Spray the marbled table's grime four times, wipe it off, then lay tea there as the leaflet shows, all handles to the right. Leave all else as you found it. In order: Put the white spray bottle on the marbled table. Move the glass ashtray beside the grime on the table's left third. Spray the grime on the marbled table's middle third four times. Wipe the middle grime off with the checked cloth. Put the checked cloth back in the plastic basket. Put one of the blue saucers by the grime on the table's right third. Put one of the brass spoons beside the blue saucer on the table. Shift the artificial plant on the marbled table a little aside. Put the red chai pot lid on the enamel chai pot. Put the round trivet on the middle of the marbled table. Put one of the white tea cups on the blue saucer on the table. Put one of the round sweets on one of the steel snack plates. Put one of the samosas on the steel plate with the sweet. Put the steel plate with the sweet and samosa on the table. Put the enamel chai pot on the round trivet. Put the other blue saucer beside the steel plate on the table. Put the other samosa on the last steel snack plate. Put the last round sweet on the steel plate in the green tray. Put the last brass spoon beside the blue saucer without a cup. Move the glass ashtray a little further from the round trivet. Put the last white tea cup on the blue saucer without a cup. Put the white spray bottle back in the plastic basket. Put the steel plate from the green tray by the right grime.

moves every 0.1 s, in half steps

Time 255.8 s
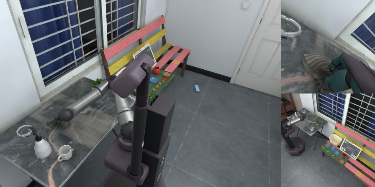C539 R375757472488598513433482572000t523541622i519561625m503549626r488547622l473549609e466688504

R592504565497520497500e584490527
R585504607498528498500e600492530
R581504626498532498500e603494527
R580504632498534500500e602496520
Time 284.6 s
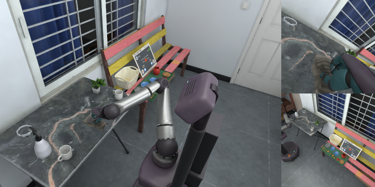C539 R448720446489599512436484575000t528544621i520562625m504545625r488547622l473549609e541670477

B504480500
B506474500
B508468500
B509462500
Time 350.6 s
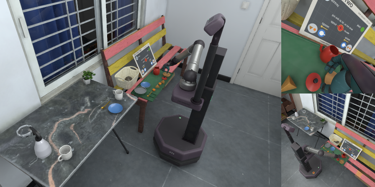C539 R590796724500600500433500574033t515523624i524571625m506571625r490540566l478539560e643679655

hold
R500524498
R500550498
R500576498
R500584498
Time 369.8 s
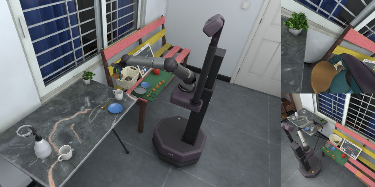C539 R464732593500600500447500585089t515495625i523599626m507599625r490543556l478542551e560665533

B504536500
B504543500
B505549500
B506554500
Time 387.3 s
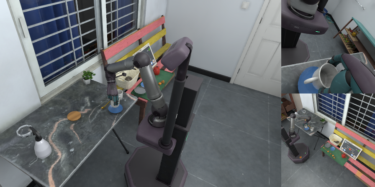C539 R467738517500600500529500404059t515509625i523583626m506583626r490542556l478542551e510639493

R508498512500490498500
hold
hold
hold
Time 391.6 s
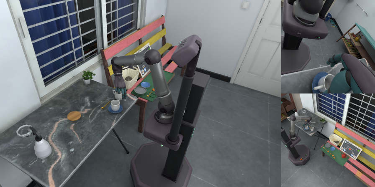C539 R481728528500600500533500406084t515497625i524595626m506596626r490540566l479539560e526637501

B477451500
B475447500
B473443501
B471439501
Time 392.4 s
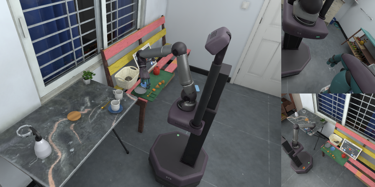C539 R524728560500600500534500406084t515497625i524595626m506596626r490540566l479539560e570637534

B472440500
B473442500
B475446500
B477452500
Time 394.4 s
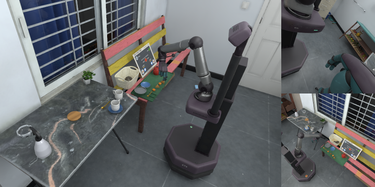C539 R564734600500600500514500401057t515510625i524582626m506583626r490540566l479539560e607639570

R513556583500550502500t500503500i500497500m500496500
R513554583500550502500t500499500i500499500m500498500
R512554585502550500500t500506499i500497499m500497499r500500499l500500499
R512554585502550500500t500501500i500498500r499500500
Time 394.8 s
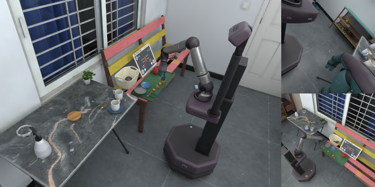C539 R566744614500600500483500401050t515515624i524579625m506579625r490540565l479539559e604644578

R513556583502550500500t500506499i500496499m500496499r500500499e480534553
R513556583502552500500t500499500i500501500m500501500r500500501e480536553
R513556583502550500500l500500501e484538554
R512556585500550500500e488540557
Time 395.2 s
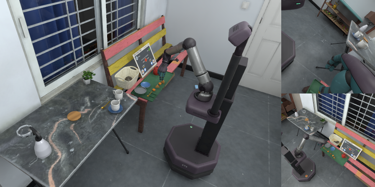C539 R568753627500600500457500410049t515515624i524579625m506579625r490540566l479539560e601649587

R512556585500550502500e492542558
R512554585500550502500
R513556583502550500500
R513554583502550500500
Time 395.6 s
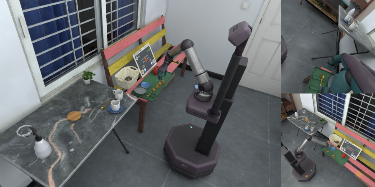C539 R569762641500600500434500425050t515515624i524579625m506580625r490540566l479539560e600656596

R511556582502550500500
R511554582502552500500
R511556582502552500500
R511554582502550500500
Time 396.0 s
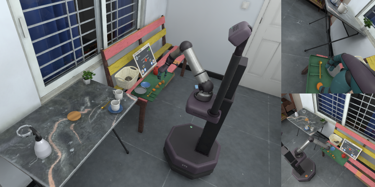C539 R571770652500600500418500443050t515515624i524579625m506580625r490540566l479539560e600663604

R511554582502550502500e502550546
R513554583502550502500
R513556583502550500500
R513556583500550500500
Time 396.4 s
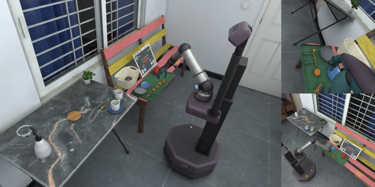C539 R573780667500600500404500471050t515515624i524579625m506580625r490540566l479539560e601671611

R511554582500550500500
R511554582502550500500
R511554582502550500500
R511554580502552500500
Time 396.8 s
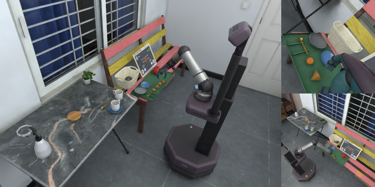C539 R574789680500600499400500498050t515515624i524579625m506580625r490540566l479539560e602679618

R509554580502550500500e502556529
R510552578502550500500e498560528
R507546569502542500500
R506536555502534500500
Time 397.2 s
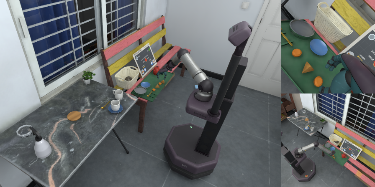C539 R576797693500600499403500523050t515515624i524579625m506580625r490540566l479539560e603688622

R504522536502522500500
hold
hold
hold
hold
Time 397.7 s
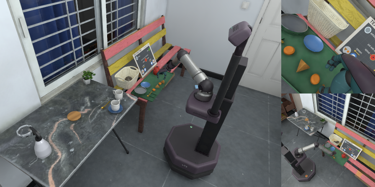C539 R576800696500600500405500530050t515515624i524579625m506580625r490540566l479539560e603691624

hold
hold
R499498496
hold
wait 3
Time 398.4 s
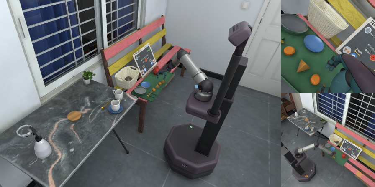C539 R576800696500600500405500530050t515515624i524579625m506580625r490540566l479539560e603691623

R497524495
R495548493
R495574493
R495582495
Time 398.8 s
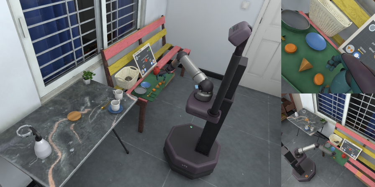C539 R575807695500600500405500530050t515515624i524579625m506580625r490540566l479539560e603695625

R497574495
R498560498
R500536498
hold
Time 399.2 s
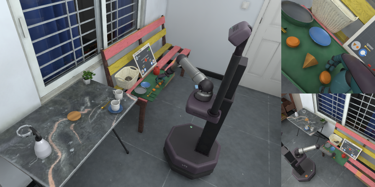C539 R575816695500600500405500530050t515515624i524579625m506580625r490540566l479539560e604703627

hold
hold
hold
Rt500506500i500494500m500494500
Rt500512500i500488500m500488500
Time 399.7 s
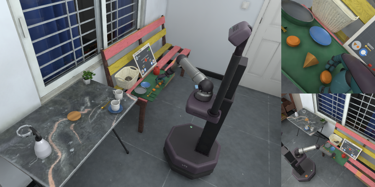C539 R575817695500600500405500530048t515515624i524578625m506579625r490540566l479539560e604703627

Rt500512500i500488500
Rt500511500i500488500m500488500
Rt500499500i500497500m500497500
Rt500504499i499500499m500499499r500500499l500500499
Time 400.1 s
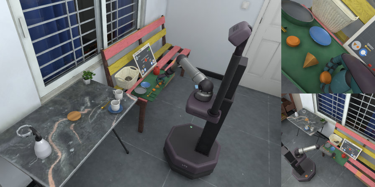C539 R575817695500600500405500530031t515522625i524567626m506568626r490540566l479539560e604703627

R500498498t501509497i499500499m500499498r500500497l501500497
R500486498
R500470498500502500500t500510498i500495499m500495499r500500497l501501497e492480492
R498438498500510500500t500508499i500494499r500500497l501500497e485452482
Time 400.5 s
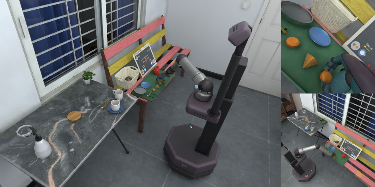C539 R575815695500600500405500531030t515525624i524569625m506570625r490540563l479539557e604702627

R492418492500518500500t500507499r500500497e480428471
R463418471500530500500r500500497l500500498e465412455
R436438447500540500500t501509498r500500497l500500498e451414442
R408462425500544500500e437426431
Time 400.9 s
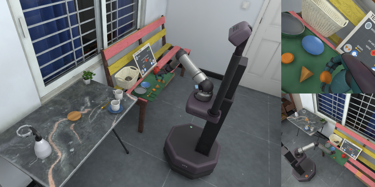C539 R569803690500600500411500546030t515524624i524568625m506569625r490540559l479539554e599690621

R396478414500548500500r500501497l500501498e434438426
R389488408500548500500e435450424
R389494406500548500500e435462424
R388498404500546500500e430476419
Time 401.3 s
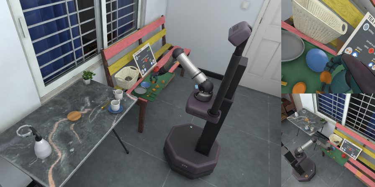C539 R553802679499600500424499565029t516524624i524568625m506569625r490541557l479540552e589681610

R388502404500546500500r499501499l500501499
R388502404500544500500
R391502407500544498500
R407502418500538498500r500502499l500501499
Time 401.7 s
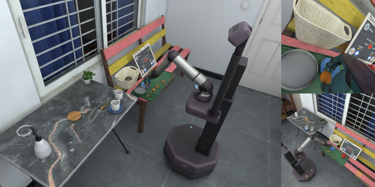C539 R533802662500600500444500583029t516524624i524568625m506569625r490542556l478541551e577680595

R424502434500530500500
R452500459500520500500
hold
hold
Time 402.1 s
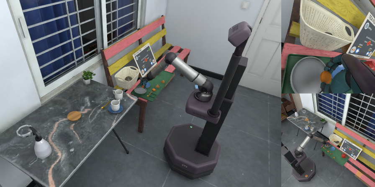C539 R525802656500600500454500589029t516524624i524568625m506569625r490543556l478542550e571681587

hold
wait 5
R502500502
hold
hold
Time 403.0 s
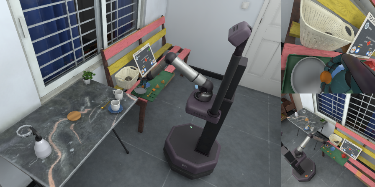C539 R525802656500600500454500589029t516524624i524568625m506569625r490543556l478542550e571681588

hold
hold
R502514498
R502532498
R502544498
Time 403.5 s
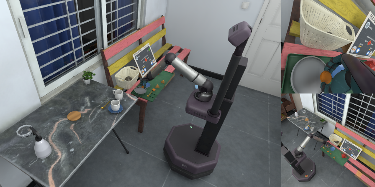C539 R525804656500600500454500589029t516524624i524568625m506569625r490543556l478542550e570683587

R502544500
R502538500
R502530500
hold
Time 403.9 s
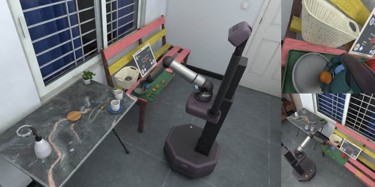C539 R526810656500600500454500589029t516524624i524568625m506569625r490543556l478542550e567689586

R500510498
hold
hold
hold
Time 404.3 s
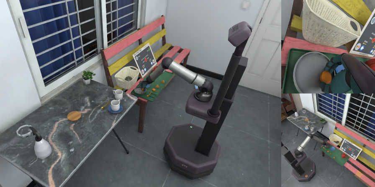C539 R526812656500600500454500589029t516524624i524568625m506569625r490543556l478542550e566691585

Rt501506499i499497499
Rt500502500i500499500m500499500
Rt500499500i500501500m500501500
Rt500497500i500503500m500504500
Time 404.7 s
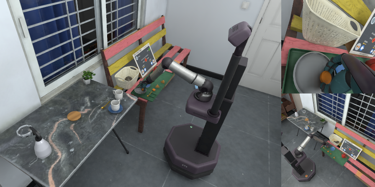C539 R526812656500600500454500589031t516523624i524569625m506569626r490543556l478542550e565691585

Rt500495500i500505500m500505500
Rt500493500i500508500m500508500r500498504l500498504
Rt499495500i500506500m500505500l501497504
Rr500498507l500499504
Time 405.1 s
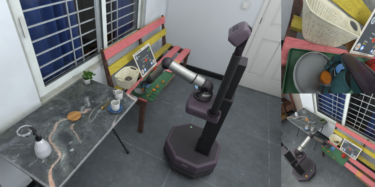C539 R526812656500600500454500589046t515516624i524577625m506577626r490541559l478540554e566691585

Rr500500504l500500502
Rr500500503l500500502
R500494500r500500502
R500476500t500501500r500500502l500500502
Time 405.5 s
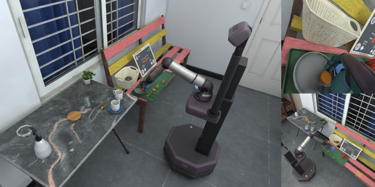C539 R526812656500600500454500589046t515516624i524577625m506577626r490541563l478540556e566691585

R502450500r500500502
R502420500r500500502l501500502
R502394498e565404531
R502378498r500499501e580396536
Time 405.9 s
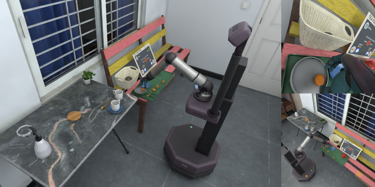C539 R525800656500600500454500589045t515517624i524577625m506577626r490541566l479540558e571681587

R502370498l500500501e589398534
R502368498e594406531
R502368498l500499501e593414524
R500368498e588424517
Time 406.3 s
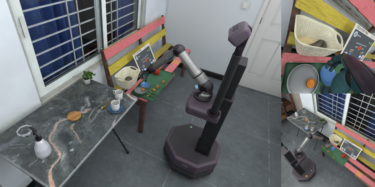C539 R525779656500600501454499589045t515517624i524577625m506577626r490540566l479539559e585665592

R502372498e581434512
R502390498e567448504
R502412498e551462503
R500444498e531478501
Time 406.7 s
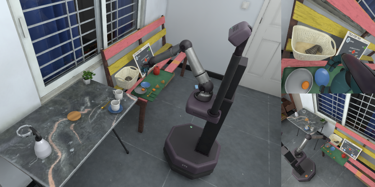C539 R526763656500600501454500589045t515517624i524577625m506577626r490540566l479539559e596656592

Re516490501
R502488500
hold
hold
hold
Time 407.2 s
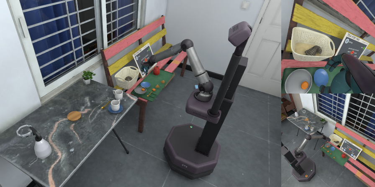C539 R526760656500600500454500589045t515517624i524577625m506577626r490540566l479539559e598654592

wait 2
R502498502
R501498506502502502500
R501498513503504503500
R502498517507504506500e497504503
R502496521509504506500e499504506
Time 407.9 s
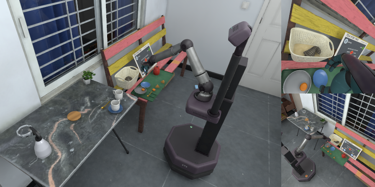C539 R525760657499600501455499589045t515517624i524577625m506577626r490540566l479539559e598655592

R503496523508504508500e500504508
R500496527510504508500e498506508
R500496529510504510500e498506508
R498496530512504513500e498508508
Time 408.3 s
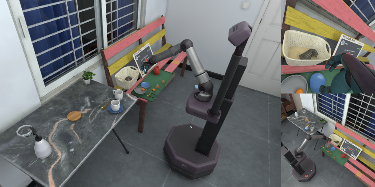C539 R525760662495600507457491590045t515517624i524577625m506577626r490540566l479539559e598655594

R498494530511504515500e498508508
R496496530511504515500e496508507
R494496527509502516500e496508509
R494498525507500516500e496510509
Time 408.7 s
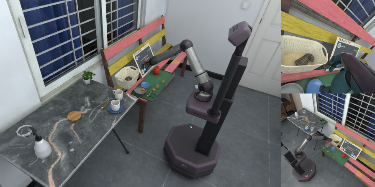C539 R524759667487598513460483590045t515517624i524577625m506577626r490540566l479539559e598656595

R493500521504498517500e498510510
R492504517502498517500
R494508511500496516500e497512512
R494512507497494516500e497512512
